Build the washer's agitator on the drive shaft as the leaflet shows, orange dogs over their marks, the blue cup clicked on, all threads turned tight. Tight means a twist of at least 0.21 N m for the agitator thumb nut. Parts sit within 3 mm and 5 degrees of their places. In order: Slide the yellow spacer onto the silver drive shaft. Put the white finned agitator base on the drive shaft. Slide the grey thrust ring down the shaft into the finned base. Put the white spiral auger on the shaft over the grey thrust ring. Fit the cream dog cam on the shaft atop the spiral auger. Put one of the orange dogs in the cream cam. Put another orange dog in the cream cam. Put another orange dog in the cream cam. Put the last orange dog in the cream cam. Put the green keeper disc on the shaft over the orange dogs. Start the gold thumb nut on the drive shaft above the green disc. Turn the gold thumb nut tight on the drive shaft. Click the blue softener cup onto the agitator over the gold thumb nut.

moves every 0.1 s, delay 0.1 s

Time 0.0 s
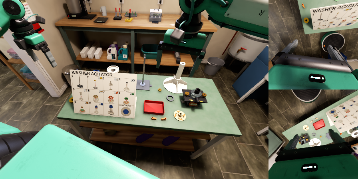C547 R537564336500600500408500539110e614522285 L396575364500600500592500462110e351560292

R501499498 L501499498
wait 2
L501499499
hold
L501500499
L501501499500500499500
L502501498500499499500
L502501498500499499500
L503502499e502504502
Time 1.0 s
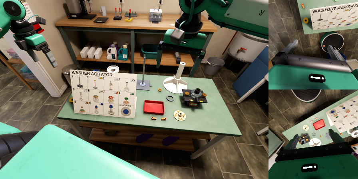C547 R537564336500600500408500539110e614522285 L396576364502600500593499462110e351561292

L503503499500500499500e502506503
R500499499 L503503499499499498500e501504502
L503503499e501502502
L503504499500499498500e502503503
L504504499500500498500e502504503
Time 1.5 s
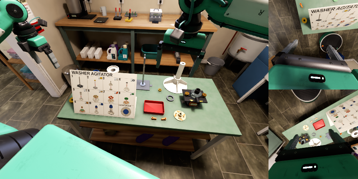C547 R537564336500600500408500539110e614522285 L398579364504600499593496464110e351563293

L505504499499500498500e501503502
L506504499499499498500e501503502
L506505500e502504504
L507505500500500498500e502504504
L508505500499500498500e502506504
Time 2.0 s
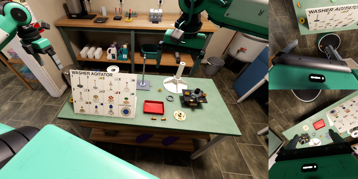C547 R537564336500600500408500539110e614522285 L400582365508600498593492464110e352566294

L508505500499500497500e502505504
L509505501e502505504
L510506501499500498500e503505506
L511505501499500497500e503503506
L512506501e503504506
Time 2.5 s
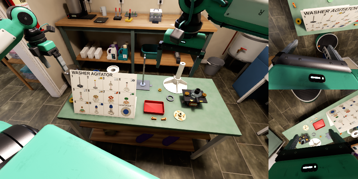C547 R537564336500600500408500539110e614522285 L405585366512599496593487465110e353569296

L513505501499500498500e504504508
L514504502499500497500e504504508
L514505502e504502508
L515504502500501498500e504503508
L515503501500502498500e505502509
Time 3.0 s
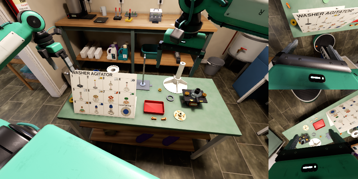C547 R537564336500600500408500539110e614522285 L412588368516599494592483464110e355572300

L516503501499501498500e505503509
L517503502499501498500e506502511
L517502502e505500510
L517501502500502499500
L517500501500502499500e506499511
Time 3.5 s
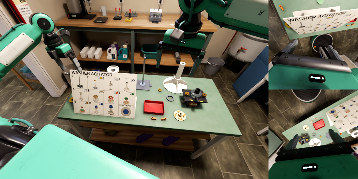C547 R537564336500600500408500539110e614522285 L421591370518598493590480462110e358572306

L517500501500502499500e507500512
L517499502500502499500e508500513
L517498502e508499513
L517498502500501500500e508498513
L516498501500502500500e508497513
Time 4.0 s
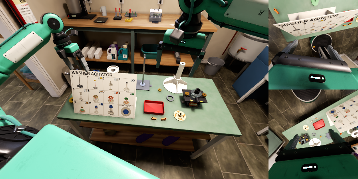C547 R537564336500600500408500539110e614522285 L430591371519598491589479460110e361571311

L516497501e507496512
L515496501501501501500e507496511
L514495501501501501500e508493512
L514495501500501501500e507492511
L512496500501501502500e506491510
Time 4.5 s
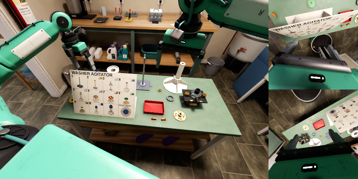C547 R537564336500600500408500539110e614522285 L438589373517598491588481457110e365567317

L511495500501501502500e507491510
L510494500501501502500e506490509
L509494501501501502500e506488509
L508494501501500502500e504489507
L507494501501500502500e506489508
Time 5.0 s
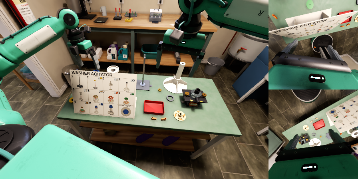C547 R537564336500600500408500539110e614522285 L442587374513599493589485456110e367561321

L506494500501500502500e504489506
Re499500501 L505494500502500503500e504488505
Re499502501 L504494500502499503500e504488504
L503494500501499502500e504488503
L502494500501499502500e503489503
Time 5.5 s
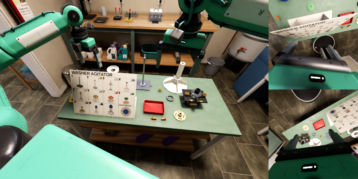C547 R537564336500600500408500539110e614522285 L444584375509599495589490457110e369554323

L501494500501499502500e504488503
L501494500501499502500e502489502
L500494500502499502500e503490502
L500494500502499503500e503490502
L499495499501499502500e502491501
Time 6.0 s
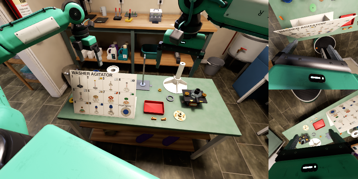C547 R537564336500600500408500539110e614522285 L444582376505600497591495458110e369549323

L499495499501499502500e502491501
L499495499501498502500e501490500
L499496499e502493501
L499496500501499501500e501493500
L498496500501499501500e501494500
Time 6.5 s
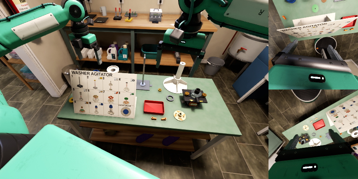C547 R537564336500600500408500539110e614522285 L443580376502600499592498460110e369545322

L498496499501499501500e502495501
L499497499501499501500e502495501
L499497499
hold
L500498498500500501500
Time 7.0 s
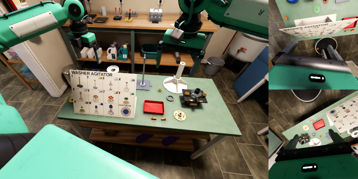C547 R537564336500600500408500539110e614522285 L442579376501600500592499461110e369543322

hold
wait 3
L500498498
L501497497
hold
hold
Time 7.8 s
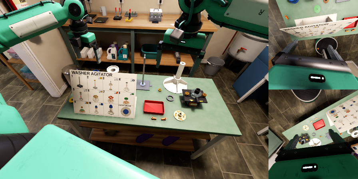C547 R537564336500600500408500539110e614522285 L443579376500600500592500461110e369543322

hold
B500501501
B502507507
B504517516
B506529527
B507540537
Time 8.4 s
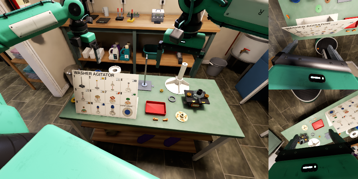C547 R537564336499600501408499539110e609522289 L442578376499600500592501461110e364543323

B508549546
B509556553
L498499498 B510561558
B511565562
B511566563
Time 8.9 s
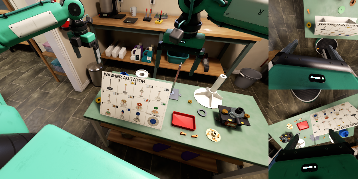C547 R537564336500600500408500539110e613522285 L442579376500600500592500461110e369543322

B510566563
B510565561
B510560557
B509553551
B508546545
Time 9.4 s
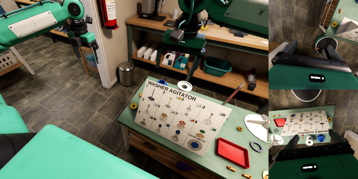C547 R537564335500600500408500539110e612522288 L443579375500600500592500461110e366543320

B507537535
B505527525
B503515515
hold
hold
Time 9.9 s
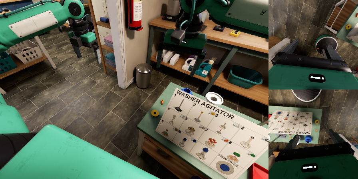C547 R538564335500600500408500539110e616522284 L443579375500600500592500461110e371543322

hold
hold
hold
hold
hold
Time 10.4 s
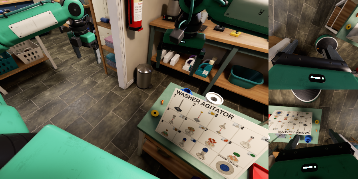C547 R537564336500600500408500539110e614522285 L442579376500600500592500461110e369543322

hold
hold
hold
R499485499498510501465
R499472500496521502500
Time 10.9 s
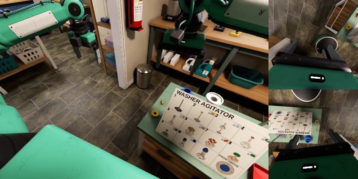C547 R537564336500600500409500541106e613521285 L442579376500600500592500461110e369543322

R498466502495529504500
R497469504494534505500
R496475508494536506500
R494483511495536507500e495492499
R494489512497534507500e497493498
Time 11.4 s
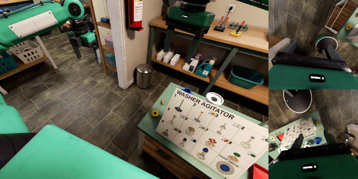C547 R535549339488599493446500584075e610515284 L442579376500600500592500461110e369543322

R494493512498532507500e499496498
R494498512499530507500e501499499
R495501512499528507500
R495507513500531507500
R495513514501534508500
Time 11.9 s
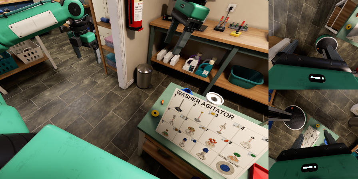C547 R532547346473596500500500600075e612513282 L442579376500600500592500461110e369543322

R496519513503536508500
R497525511504537508500
R499532509504537508500e511498490
R500539508505537507500
R501545506506536506500
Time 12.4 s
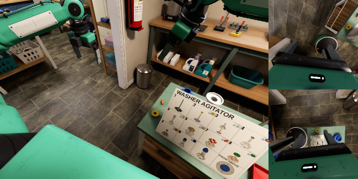C547 R530561354468591526562500579075e617512278 L442579376500600500592500461110e369543322

R502551504507536506500
R503552503508535505500
R504553502508534503500e480496513
R505555501508535502500e481516524
R506558501508537502500e477529533
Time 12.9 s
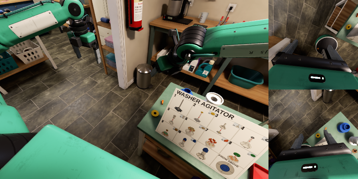C547 R531589357486584553596499527075e611511282 L442579376500600500592500461110e369543322

R507558501509537501500e469532536
R506557501510537499500
R506558499509538497500
R507557498509538497500e452550535
R508558497509537495500e450553530
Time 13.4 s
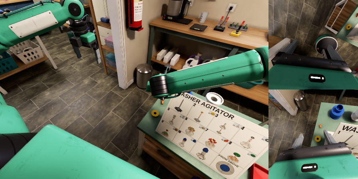C547 R534620357527575561592500460075e591532301 L442579376500600500592500461110e369543322

R507557496508537494500e459569523
R506555495506536494500e464576516
R505553495505534494500e467575507
R504542495504527495500e473565501
R502531494503520496500e480549497
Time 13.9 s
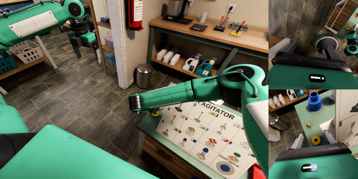C547 R537650355567563539550500413075e573568307 L443579376500600500592500461110e370543322

R502516496502512498500
R501505498
R501500499500500500500
hold
hold
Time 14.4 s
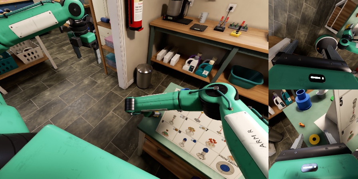C547 R538656355574560530537500407075e570575307 L443579376500600500592500461110e370543322

R500499499
R500499498
R500498498
hold
hold
hold
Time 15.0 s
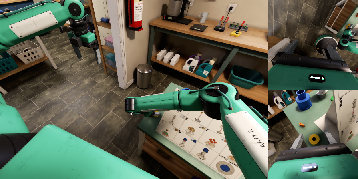C547 R538656354574561530537500407075e570574307 L443579376500600500592500461110e370543322

R502510500
R503520502
R503527503
R502527503e496530493
R502523501e498528493
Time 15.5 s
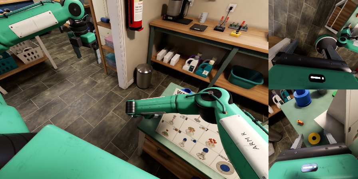C547 R539667356574560530537500407075e568583305 L443579376500600500592500461110e370543322

R502517499
R500508499
hold
R500499499
R501499499
hold
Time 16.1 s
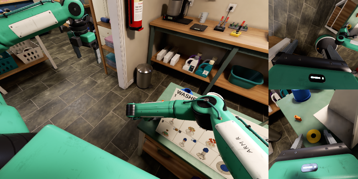C547 R539671356574560530537500407075e567587304 L443578376500600500592500461110e370543322

hold
hold
R501499499
hold
hold
hold
R501499499500500500473
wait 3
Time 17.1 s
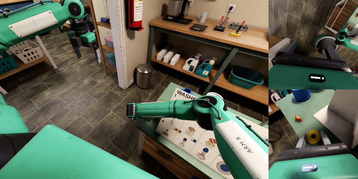C547 R539671356574560530537500407051e567587304 L443579376500600500592500461110e370543322

R500491499
R500478499500500500496
R500462499
R500449499500499500500
R501440499500497500500
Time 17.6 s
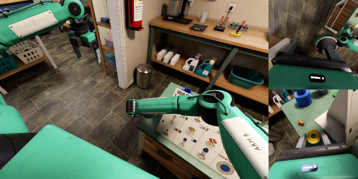C547 R539657356573561530538500408051e572578306 L443579376500600500592500461110e370543322

R501436499500496500500
R501436499500497500500
R501434500500497499500e511455501
R503435499500496499500e507444499
R506436498500495499500e505431495
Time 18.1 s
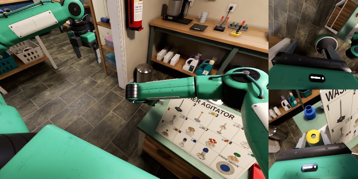C547 R539623356571561536545500411051e580553307 L443579376500600500592500461110e369543322

R514439495500494500500e516438489
R525443491499492500500e534455483
R537454487499490500500
R549465484500489500500
R555478481500488500500
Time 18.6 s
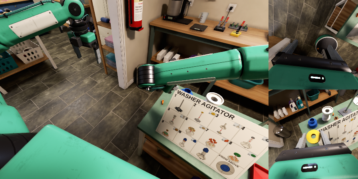C547 R557596351563561548561500421051e599528296 L443579376500600500592500461110e369543322

R557489479500487500500
R558496478500487500500e561489453
R558499478500488500500e559491447
R558499478500488500500e557498441
R558499478500488500500e555503434
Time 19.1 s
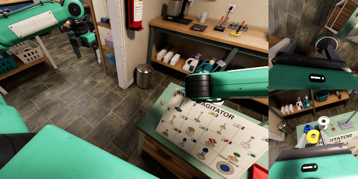C547 R584594341551561561577500436051e632523269 L442579376500600500592500461110e369543322

R558499477500487500500e551507426
R558499477500487500500e546512419
R559499477500488500500e539517415
R558499478500488500500e532529413
R557499478500487501500e526545409
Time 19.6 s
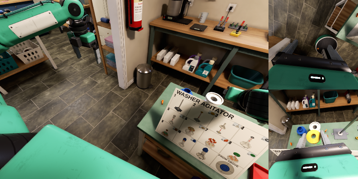C547 R614594330536561571589500455051e654531227 L442579376500600500592500461110e369543322

R558500478500487501500e516551412
R560499477501487500500e503539422
R560499477501487499500
R557498478501487499500
R557499478500487500500
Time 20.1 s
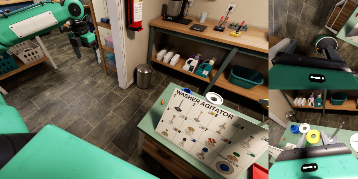C547 R645594319518561577597500477051e656551186 L442579376500600500592500461110e369543323

R556498479500488500500
R552498479500488499500
R544499482500490499500
R532499487500492499500
R518499492500495499500
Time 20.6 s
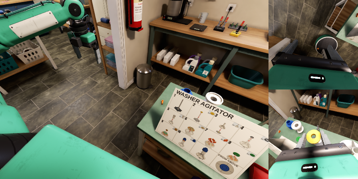C547 R671594309503561579600500496051e653557174 L442579376500600500592500461110e369543323

hold
hold
hold
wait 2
R498499499
hold
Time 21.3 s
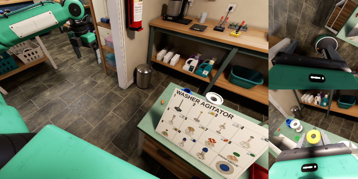C547 R672594308502561579600500498051e653558174 L442579376500600500592500461110e369543323

hold
hold
R501500512
R503502525
R503503535
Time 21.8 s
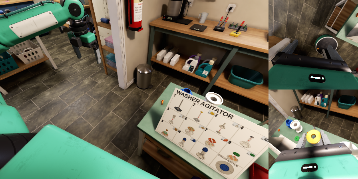C547 R673595314501561579600500498051e655555179 L442579376500600500592500461110e369543323

R503504534500500500500
R502508523
R501512510
R500515501
R500514499
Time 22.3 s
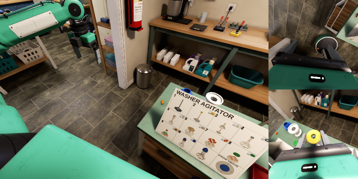C547 R674600324501561579600500498051e657551190 L442579376500600500592500461110e369543322

R500509499
hold
hold
hold
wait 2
R499501499
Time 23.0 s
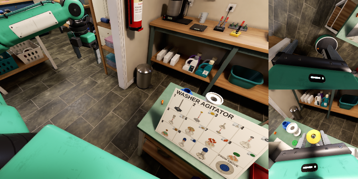C547 R674603324501561579600500498051e657552191 L442579376500600500592500461110e369543323

R499503499
R499504499
R499504499
R499505499
R499505499
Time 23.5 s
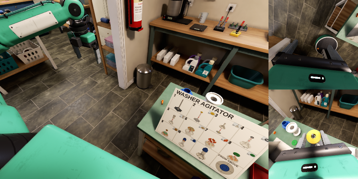C547 R674605324501561579600500498051e657552191 L442579376500600500592500461110e369543322

R499503499
R499501499
hold
hold
hold
R499506499
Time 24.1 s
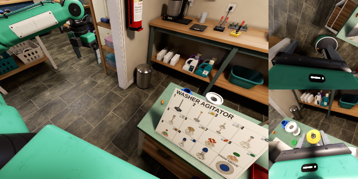C547 R674607324501561579600500498051e657552191 L442579376500600500592500461110e369543322

R499517499
R499528499
R500533499
R500536499
R499536499
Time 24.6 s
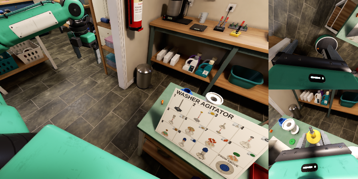C547 R674621324501561579600500498051e658555195 L442579376500600500592500461110e369543322

R499536499
R499536499
R499537499
R499536499
R499536499500500501500
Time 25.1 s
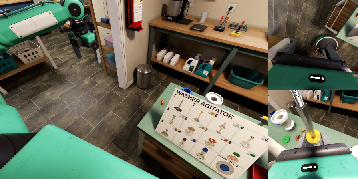C547 R674639324501561579600500499051e659562201 L442579376500600500592500461110e369543322

R499536499
R499537499
R499536499
R499533499
R499528499
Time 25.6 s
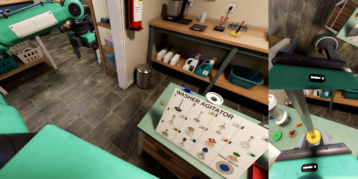C547 R674659324501561579600500498051e657577204 L442579376500600500592500461110e369543322

R499522499
R499517499
R499510499
R499504499
hold
